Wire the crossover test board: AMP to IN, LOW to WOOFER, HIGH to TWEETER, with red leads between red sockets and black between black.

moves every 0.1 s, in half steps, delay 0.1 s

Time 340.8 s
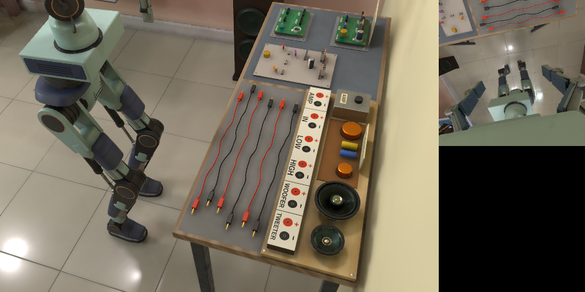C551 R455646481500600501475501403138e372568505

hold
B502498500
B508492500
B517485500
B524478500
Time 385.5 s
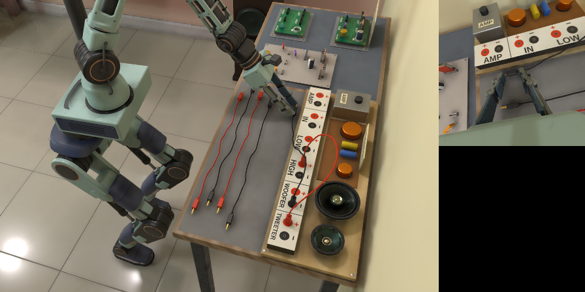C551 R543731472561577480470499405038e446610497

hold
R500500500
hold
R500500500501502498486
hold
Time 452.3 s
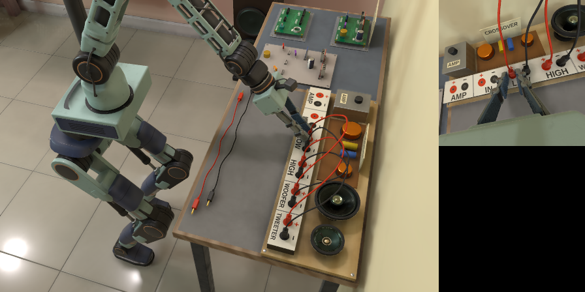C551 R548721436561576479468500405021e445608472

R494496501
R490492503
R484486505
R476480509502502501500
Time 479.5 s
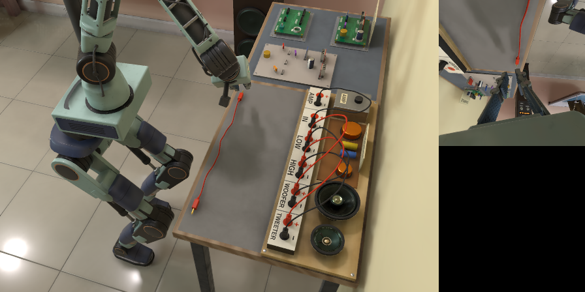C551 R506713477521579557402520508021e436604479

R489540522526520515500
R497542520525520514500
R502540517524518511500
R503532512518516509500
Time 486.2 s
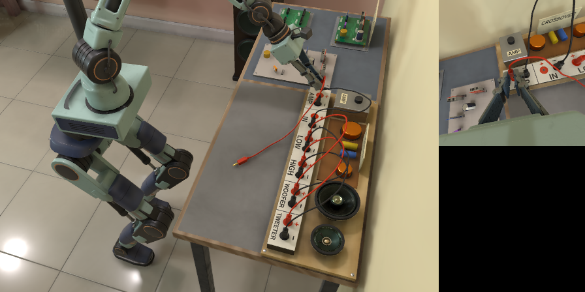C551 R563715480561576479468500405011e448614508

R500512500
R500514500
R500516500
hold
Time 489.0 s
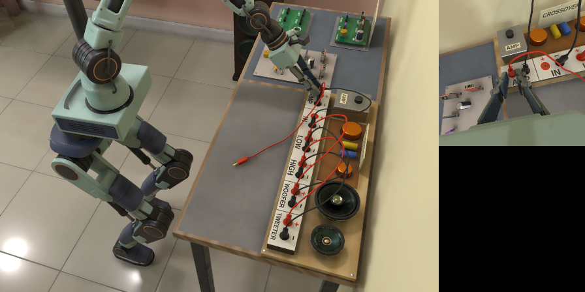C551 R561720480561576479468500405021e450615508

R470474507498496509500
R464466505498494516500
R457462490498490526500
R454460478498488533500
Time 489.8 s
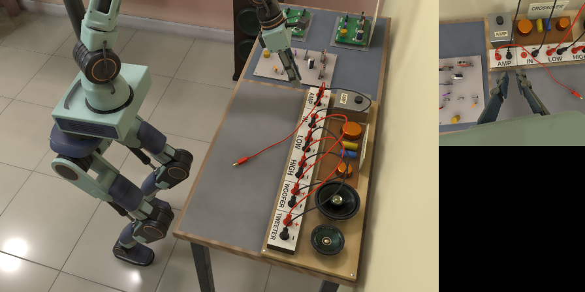C551 R544706474535592483484488402021e440607498

R460480450496486535500
R460486447496486535500
R459492444497486538500
R460500443497486538500
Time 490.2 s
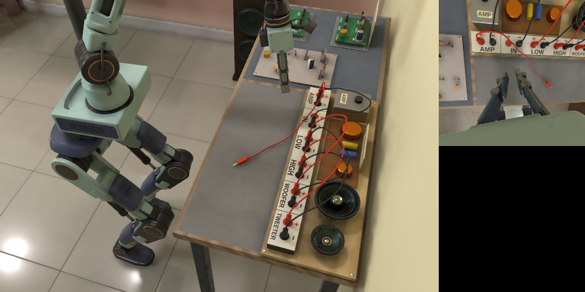C551 R535701463511598483499483401021e444608493

R463508442496486535500e548528493
R463512442496486535500
R466518445496486535500
R467522440495486536500
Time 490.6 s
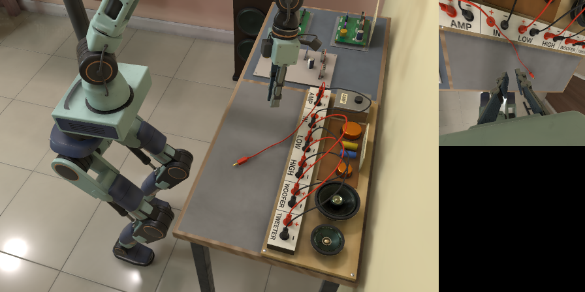C551 R527703450486597481514483403021e454614491

R468528443496486535500
R466530445496486535500
R466534445496486535500
R468538449496486535500
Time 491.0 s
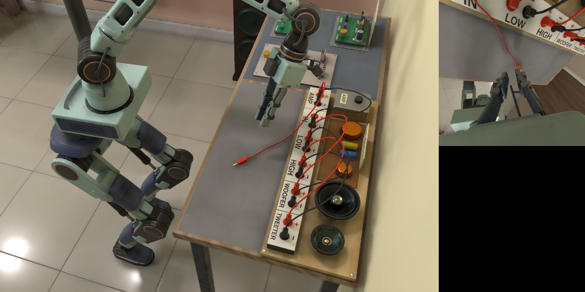C551 R520709438463590475529486405021e466622487

R468542453496484535500
R469548462495484536500
R474548475495486536500
R482544487496486532500
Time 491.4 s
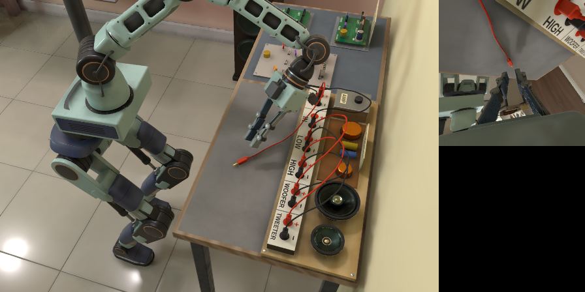C551 R513718428444576468543493410021e476634484

R488536493498488526500
R492524497498492519500
R497512498
R497504500
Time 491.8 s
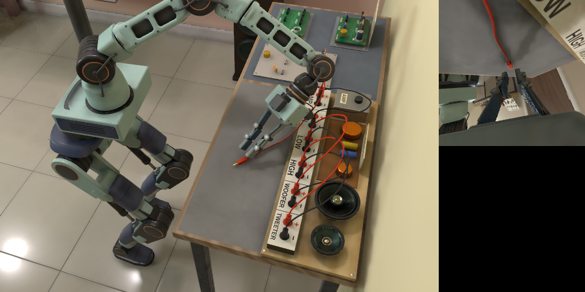C551 R510725427434564462550500413021e483644485

hold
hold
R498510499
R497520498500498500500
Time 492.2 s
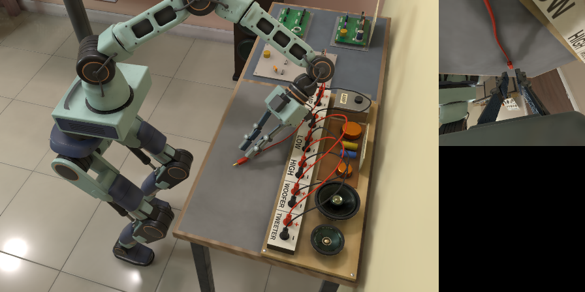C551 R510725427434565462550500413021e483644485

R494524495
R491524496
R492522497
R494520498
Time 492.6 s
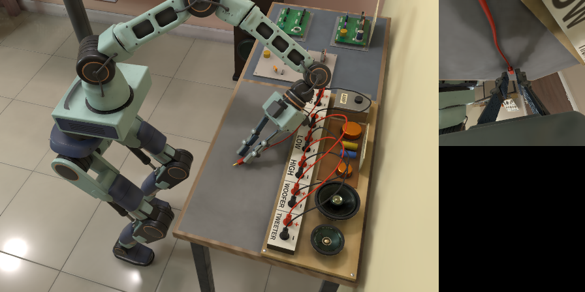C551 R509731426434564461551500414021e484646485

hold
R498504499500500500500
Re504506508
hold
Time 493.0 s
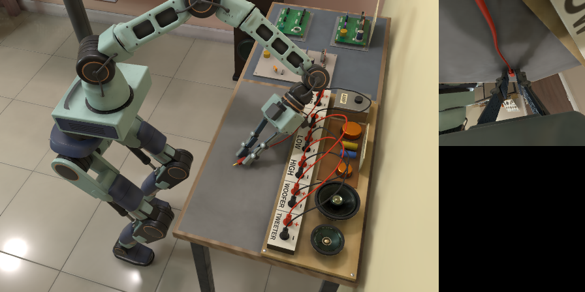C551 R508732426434564461551500414020e484646485

hold
R498504499500500500480
hold
hold
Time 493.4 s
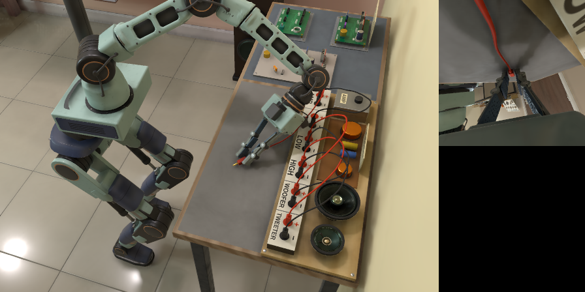C551 R508732425434564461551499414016e484647486

hold
hold
hold
R499502502
R499494502
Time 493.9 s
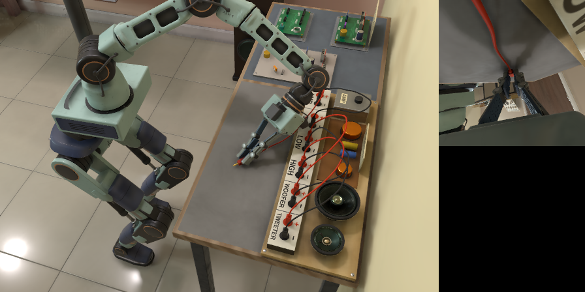C551 R508732425434564461551499414011e484647486

R499482502
R500464500500504493500
R503452500501506486500
R509438504504508478500
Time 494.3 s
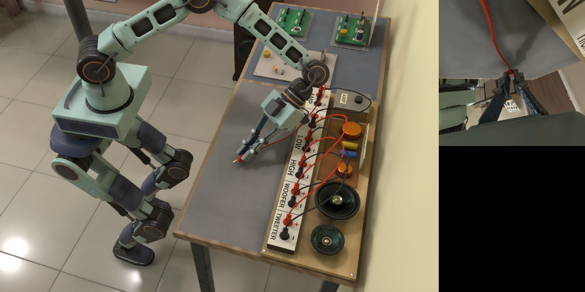C551 R508727426436567462549498413011e483644486

R516430512503512472500
R524418518502514471500
R532414524502514471500
R537416528504512471500
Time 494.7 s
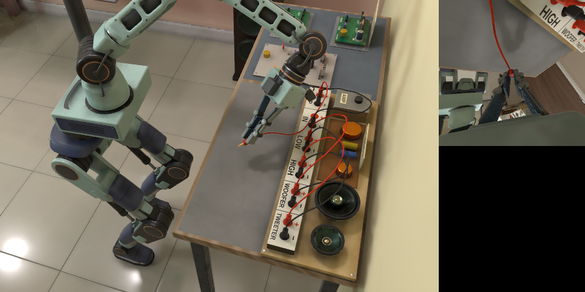C551 R512711429448580469540491409011e474631485

R535418526504512471500
R537420528502512471500
R540420530502512471500
R542424534504512471500
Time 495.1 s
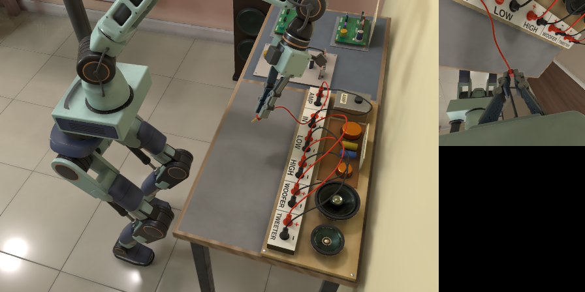C551 R520692435465590475529485406011e465621484

R544430535504514471500
R549434542503514470500
R551442546503512470500
R555456554503512470500
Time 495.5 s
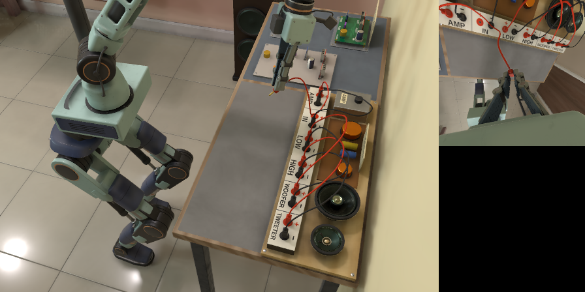C551 R530677443484597480516482403011e459616485

R557472558503512470500e486490522
R560494557503512470500
R560516553503512470500
R553542540503512470500
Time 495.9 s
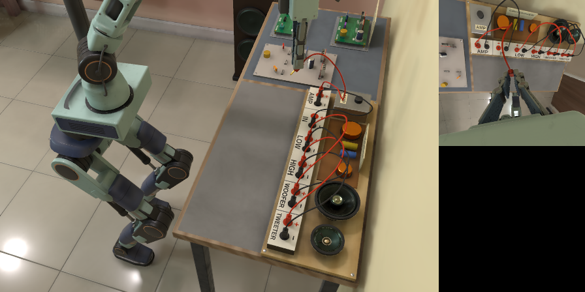C551 R543673456504598482502482402011e456614489

R545564526503512470500
R533578510503510470500
R524584498504510468500
R519588492504512468500
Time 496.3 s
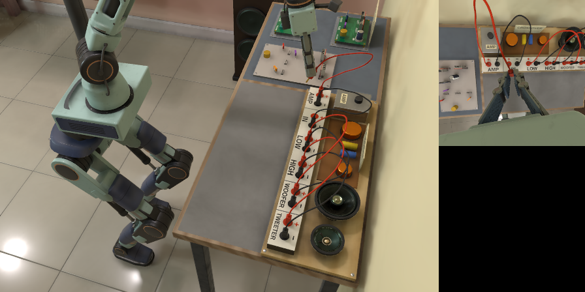C551 R552687461524595483490485402011e451612492

R517588490503512470500
R516582492503512470500
R512570494501512468500
R505554494501512468500
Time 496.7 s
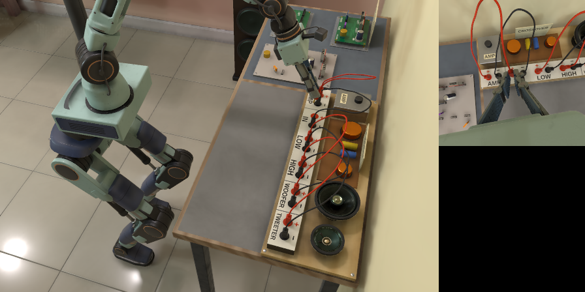C551 R556705459545588482477492403011e448610493

R498544496502510471500
R494534498502508477500
R494522498502506484500
R497510498500504493500
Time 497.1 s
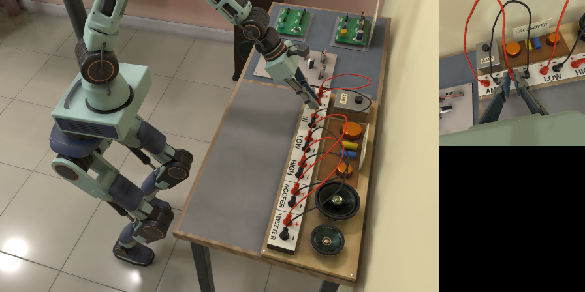C551 R556714458560578480469499405011e446609493

hold
hold
hold
hold
R497506500
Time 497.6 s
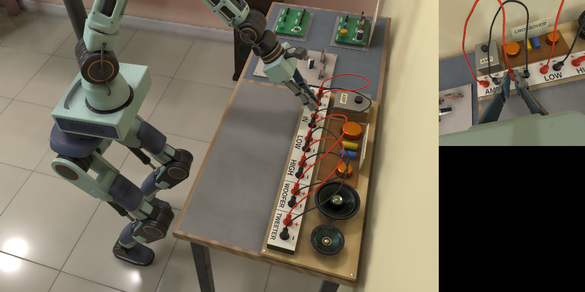C551 R556715458561577479468500405011e446609493

R497510500
R498512499
R500514500
R499516502
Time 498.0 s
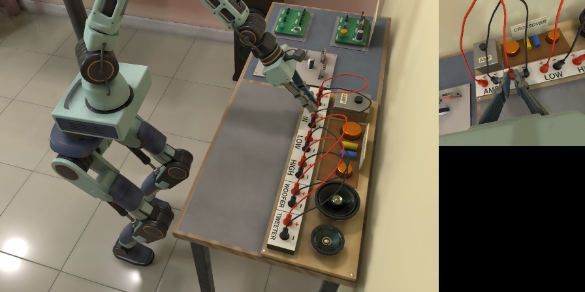C551 R556717458561577479468499405011e447609493

R499514502
R497510500
R497506500502500501500
hold
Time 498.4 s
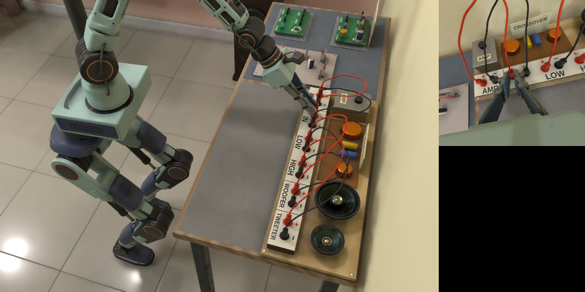C551 R556719458562576479468500405011e448610492

hold
R500514500
R500524500
R497530500
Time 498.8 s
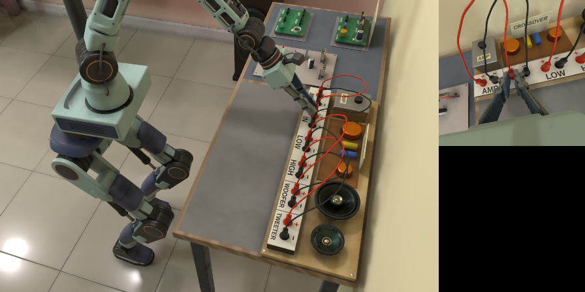C551 R556720458562576479468500405011e448610492

R493530502
R493538502
R490544503
R490542503
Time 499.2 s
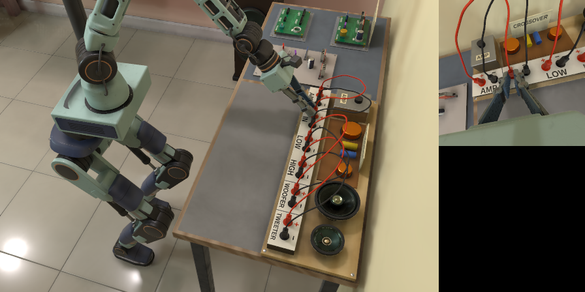C551 R555721458564574479468500405011e449610491

hold
R493526502
R497514500
R499504502
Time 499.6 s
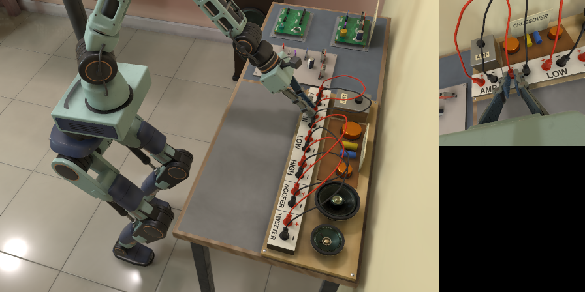C551 R556722458563574479468500405011e450611491

R500498500
hold
hold
hold
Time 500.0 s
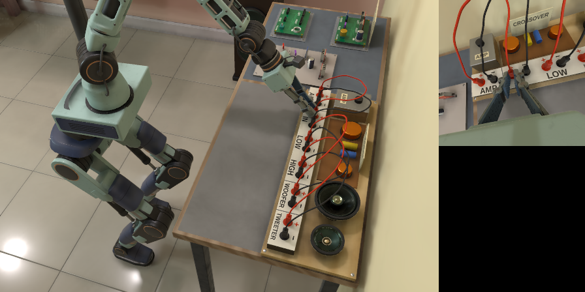C551 R556722458561576479468500405011e449611491

hold
hold
R499498502500500500510
R499498502500500500509
hold
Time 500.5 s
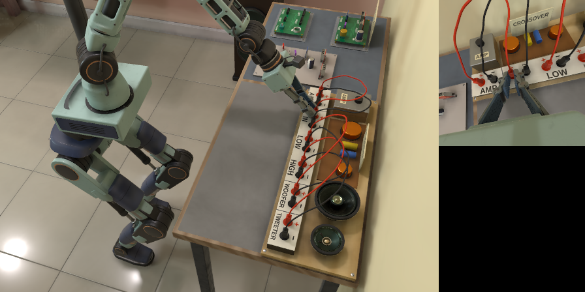C551 R556721458561576479468500405015e450611491

hold
hold
R497498500
R492494501
R486488505
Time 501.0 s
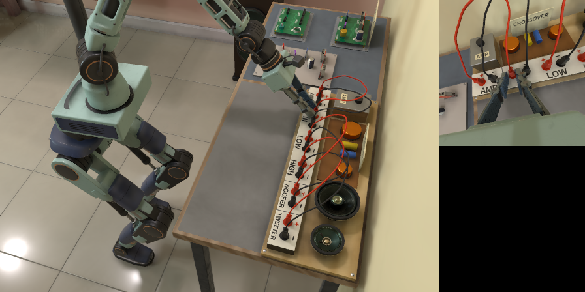C551 R555721458561576479468500405021e449610492

R482484507
R473478510
R464472511
R463468512
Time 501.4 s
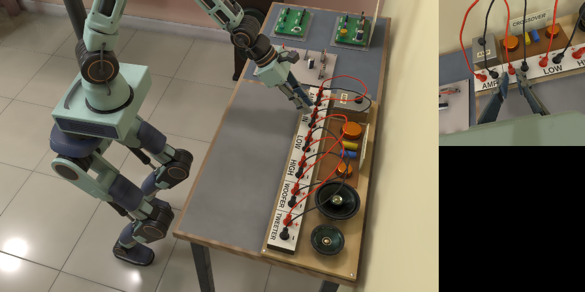C551 R551718460561576479468500405021e444608493

R465466514
R465466514
R463464512
R466464512
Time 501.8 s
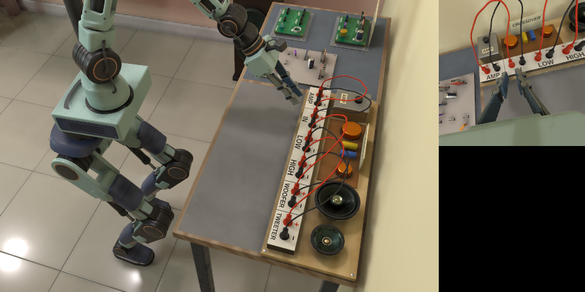C551 R543710463561576480468500405021e433604496

R467464510
R473472510
R480480507
R492488504
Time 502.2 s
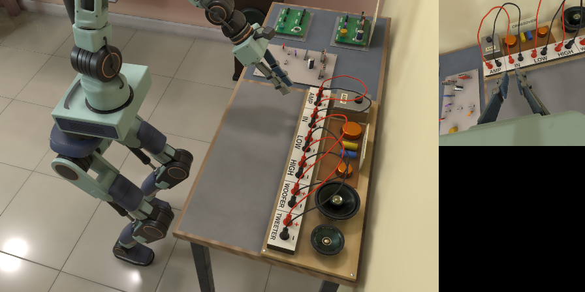C551 R535703465561577480468500405021e422601497

hold
R500500500
hold
hold
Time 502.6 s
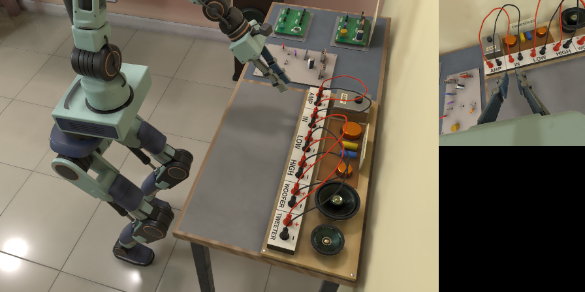C551 R534701465561577480468500405021e420601497

hold
hold
hold
hold
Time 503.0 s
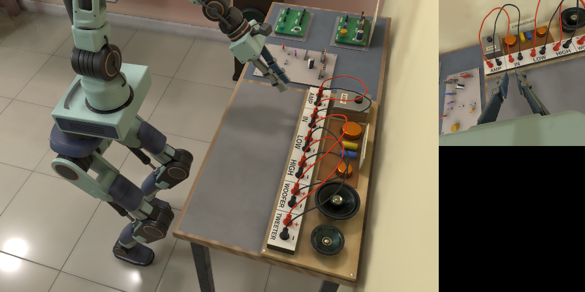C551 R534701465561577480468500405021e420601497

hold
hold
hold
hold
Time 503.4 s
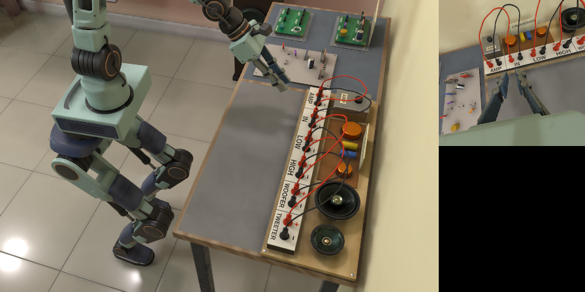C551 R534701465561577480468500405021e420601497

done
